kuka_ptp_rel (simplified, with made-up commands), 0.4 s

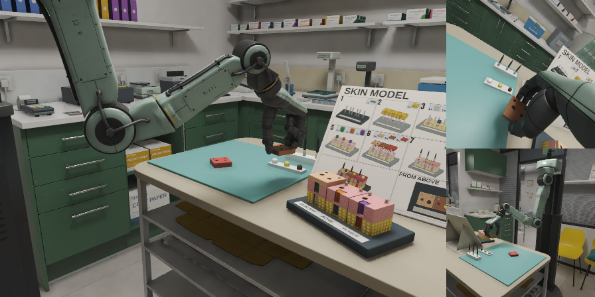R joints 31 4 117 10 -84 -14, 533 -210 114, 2 0 -100, 96 -26 2, 52, tips 20 16 149, 31 88 150, 8 87 150, -14 51 67. Torso joints 746. Base. Camera -218 -681 347, 71 65 -27, 67 -74 1

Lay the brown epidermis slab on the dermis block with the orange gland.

PTP_REL {A1 12.36, A2 3.30, A3 -2.18, A4 5.80, A5 -2.91, A6 -8.46}
GRIP(37.3)
